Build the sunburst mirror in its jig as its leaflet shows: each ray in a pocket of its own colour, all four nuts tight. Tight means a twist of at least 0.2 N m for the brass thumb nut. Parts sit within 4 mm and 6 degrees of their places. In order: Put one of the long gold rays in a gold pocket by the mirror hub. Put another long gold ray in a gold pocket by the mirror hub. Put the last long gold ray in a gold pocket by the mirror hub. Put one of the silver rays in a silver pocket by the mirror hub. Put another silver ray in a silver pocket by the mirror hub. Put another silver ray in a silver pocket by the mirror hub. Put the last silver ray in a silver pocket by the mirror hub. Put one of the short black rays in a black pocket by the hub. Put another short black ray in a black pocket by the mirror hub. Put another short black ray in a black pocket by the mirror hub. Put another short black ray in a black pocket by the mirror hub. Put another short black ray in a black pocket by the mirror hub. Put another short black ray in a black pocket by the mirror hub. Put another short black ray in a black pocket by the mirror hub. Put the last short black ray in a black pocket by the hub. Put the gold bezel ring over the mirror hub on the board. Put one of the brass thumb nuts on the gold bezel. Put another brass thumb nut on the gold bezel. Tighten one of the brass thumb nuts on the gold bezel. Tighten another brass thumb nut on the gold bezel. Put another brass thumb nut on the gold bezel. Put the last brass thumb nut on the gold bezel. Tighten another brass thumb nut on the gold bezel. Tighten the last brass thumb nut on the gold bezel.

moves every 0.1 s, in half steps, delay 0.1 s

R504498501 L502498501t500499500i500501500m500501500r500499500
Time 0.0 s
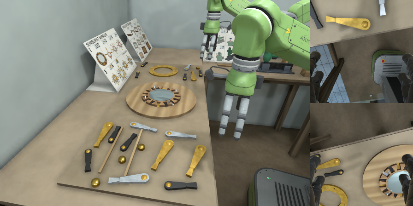C532 R568567480500600500462500407126t518426647i518574647m482574647r482426647e639532468 L557579359500600500538500593126t518574647i518426647m482426647r482574647e631537363

R513506506t500506500i500494500m500494500r500506500 L500508510500510500500t500494500i500506500m500506500r500494500
R526522516500502500500t500512500i500489500m500489500r500511500 L495522522500524500500t500488500i500512500m500512500r500488500
R541534526t500511500i500489500m500489500r500511500 L488530534500538500500t500489500i500511500m500511500r500489500
R552534532500504500500t500509499i500490499m500490499r500510499 L484530541499548502500t500491500i500511500m500511500r500489500
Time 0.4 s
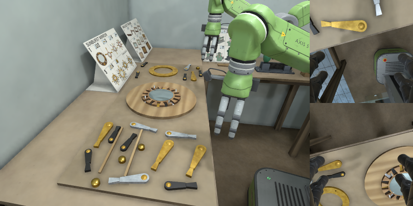C532 R570570482500600500461500408113t518436647i518565647m482565647r482435647e641534469 L555582361500600500548500588113t518564647i518436647m482436647r482564647e631538364

R556532535t500506500i500489500m500489500r500511500 L482530547500556503500t500494500i500511500m500511500r500489500
R570540544500504500500t500505500i500489500m500489500r500511500 L477522556502566501500t500495500i500511500m500511500r500489500
R590556560500506500500t500505500i500488500m500488500r500512500 L472510570500582500500t500495500i500511500m500511500r500489500
R607560571500508500500t500507500i500489500m500489500r500511500 L466500580499594502500t500493500i500511500m500511500r500489500
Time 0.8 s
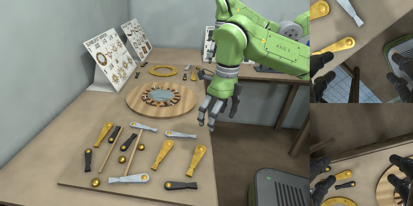C532 R583579490500600500459500409091t518444647i518552647m482552647r482449647e651543471 L550588372500600500581500558091t518556647i518449647m482449647r482551647e627541367

R613548577498510499500t500508500i500489500m500489500r500511500 L466498586502600501500t500492500i500511500m500511500r500489500e458498536
R613530577498510499500t500508500i500488500m500488500r500512500 L467496582502596501500t500492500i500512500m500512500r500489500
R613514574501508498500t500509500i500488500m500488500r500512500 L470496571502586501500t500491500i500512500m500512500r500488500
R613502574501508498500t500509500i500488500m500488500r500512500 L477498556502568501500t500491500i500512500m500512500r500488500
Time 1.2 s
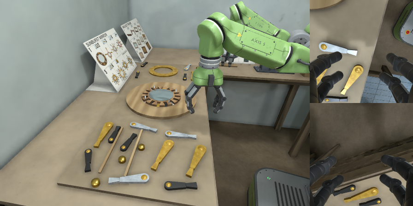C532 R606588506499600499453499412067t518454647i518537647m482537647r482463647e669553474 L543588389501600500600499493067t518546647i518463647m482463647r482538647e619540374

R613498574501508498500t500509500i500488500m500488500r500512500 L485498537502548501500t500491500i500512500m500512500r500488500
R612498575500508497500t500511500i500494500m500494500r500506500 L492498519500526503500t500489500i500506500m500506500r500494500
R610500574500508497500t500512500i500495500m500495500r500505500 L499496507500510503500t500488500i500505500m500505500r500495500
R601500569501508498500i500499500m500499500r500501500 L502498501t500494499i500502499m500502499r500498499
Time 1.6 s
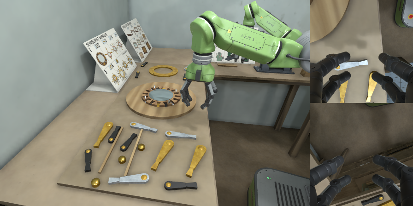C532 R629588521499600499448499414043t518467647i518526647m482526647r482474647e684553475 L540588396500600500593500463042t518533647i518474647m482474647r482526647e614538379

R589498559501508498500t500506499i500488497m500488497r500512497 Lt500493498i500513496m500513496r500487496
R566498546t500502500i500499500m500499500r500501500 Lt500497500i500501500m500501500r500499500
R543500530t500505499i500495499m500495499r500505499 Lt500496499i500504499m500504499r500496499
R523500513501502498500t500502500i500505501m500505501r500495501 Lt500488497i500513496m500513496r500487496
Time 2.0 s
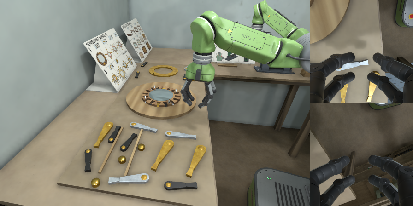C532 R646588532499600499444499417029t518474646i518520646m482520646r482480646e691553476 L540588397500600500593500463029t518525646i518481645m482481645r482520645e614538379

R509498505 Lt500499501i500496501m500496501r500504501
hold
R501498498 Lt500505502
hold
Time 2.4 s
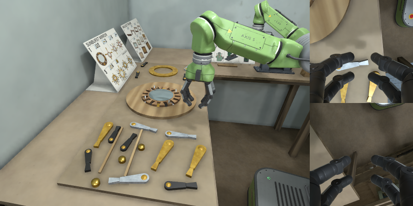C532 R648588534500600500444499417031t518476646i518523646m482523646r482477646e692553477 L540588397500600500593500463028t518523647i518479646m482479646r482521646e614538379

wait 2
R503498500 L504498498
hold
L504498498
hold
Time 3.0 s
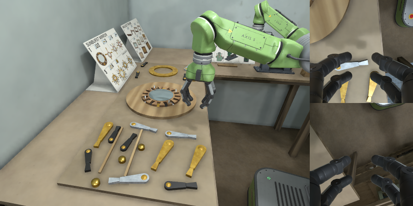C532 R648588534500600500444500417031t518476646i518524646m482524646r482476646e692553477 L540588396500600500593500463031t518523647i518477646m482477646r482524646e615538379

hold
hold
B503500501
B509500503
B516501505
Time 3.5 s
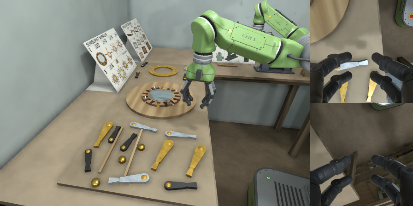C532 R647588534500600500444499417031t518476646i518524646m482524646r482476646e692553477 L540587396499600500593501464031t518524647i518477646m482477646r482524646e614538379

R497500500 B523501507
B530501509
B536501511
B540502513
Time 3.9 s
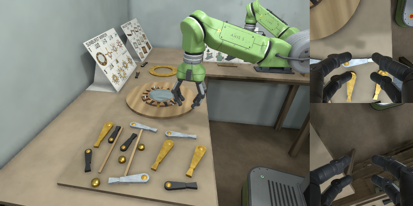C532 R634587536500600500446499416031t518476646i518524646m482524646r482476646e682553480 L530587396499600500594500466031t518524647i518477646m482477646r482524646e606538380

B544502515
B548502516
B552502516
B555502517
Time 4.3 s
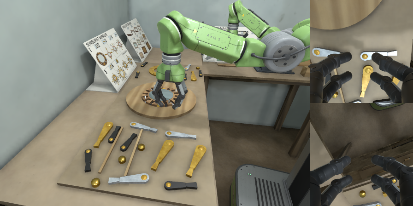C532 R611588539500600500449499414031t518476646i518524646m482524646r482476646e662553485 L513587395499600500595500470031t518524647i518477646m482477646r482524646e590538382

B556502518
B556502518
B556502517
B556503517
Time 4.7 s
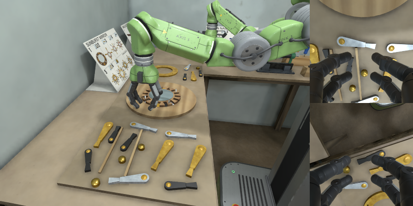C532 R581588542500600500454500411031t518476646i518524646m482524646r482476646e636553490 L491588393500600500597500475031t518524647i518477646m482477646r482524646e570538384

B554503517
B551502517
B547501515
B543502514
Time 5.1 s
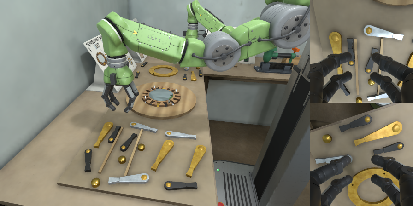C532 R554588543500600500458500409031t518476646i518524646m482524646r482476646e610553494 L470588389500600500598500480031t518524647i518477646m482477646r482524646e549538384

B539502512
B533501511
B527500509
B521501507
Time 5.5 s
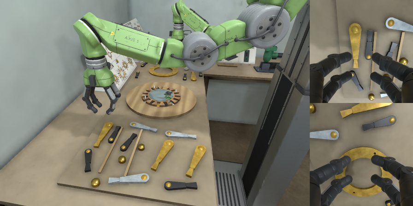C532 R534588543500600500462500408031t518476646i518524646m482524646r482476646e591553495 L456588386500600500599500483031t518524647i518477646m482477646r482524646e535538384

L506494499500500500500 B515501504
hold
hold
hold
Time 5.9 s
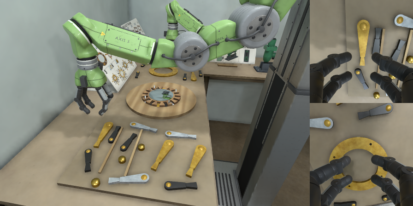C532 R528588542500600500463500407031t518476646i518524646m482524646r482476646e584553496 L452588385500600500599500484031t518524647i518477646m482477646r482524646e529538384

hold
hold
hold
L497516500
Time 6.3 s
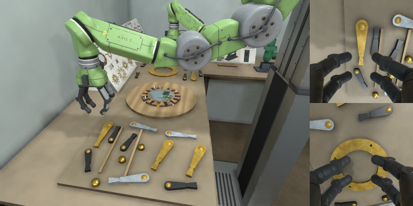C532 R529587542500600500463500407031t518476646i518524646m482524646r482476646e584553496 L453587385500600500599500484031t518524647i518477646m482477646r482524646e529538384

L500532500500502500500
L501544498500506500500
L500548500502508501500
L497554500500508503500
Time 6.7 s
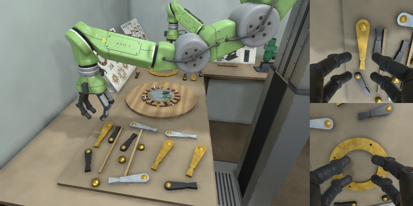C532 R529588542500600500463500407031t518476646i518524646m482524646r482476646e584553496 L452595385501600500598499481031t518524647i518477646m482477646r482524646e529539384

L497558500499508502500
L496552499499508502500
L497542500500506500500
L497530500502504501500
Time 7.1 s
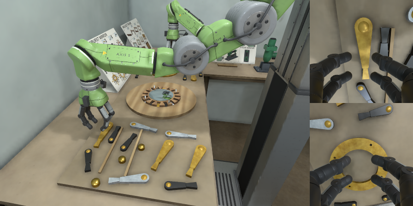C532 R529588542500600500462500407031t518476646i518524646m482524646r482476646e584553496 L451606386500600500597499476031t518524647i518477647m482477647r482524647e528541384

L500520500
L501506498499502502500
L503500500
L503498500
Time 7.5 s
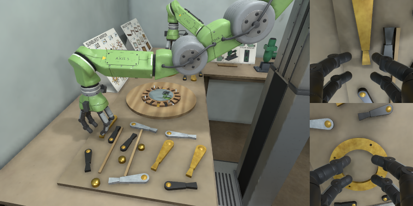C532 R529588542500600500462500407031t518476646i518524646m482524646r482476646e584553496 L450610386500600499597500474031t518524647i518477646m482477647r482524647e527541384

hold
L503498503t500501500i500499500m500499500r500501500
L507492513502498501500
L512486530i500499500m500499500
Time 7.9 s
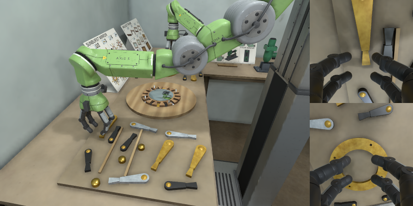C532 R529588542500600500462500407031t518476646i518524646m482524646r482476646e584553496 L450610386500600499597500474032t518524647i518476647m482476647r482524647e527541384

L516488549500496500500
L522496562500494500500
L520502552500494500500
L513506534
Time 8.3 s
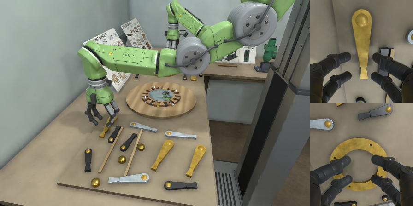C532 R529588542500600500462500407031t518476646i518524646m482524646r482476646e584553496 L454608397499600500597500477033t518524647i518476647m482476647r482525647e530543388

L507504516501498498500
hold
hold
hold
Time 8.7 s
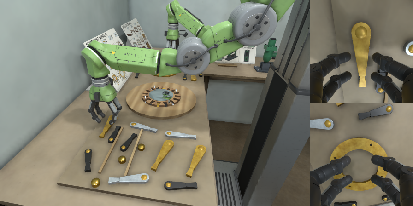C532 R529588542500600500463500407031t518476646i518524646m482524646r482476646e584553496 L455609400500600500598500479033t518524647i518476647m482476647r482525647e531543390

L501504498
L501508498
L503516497
L503520497
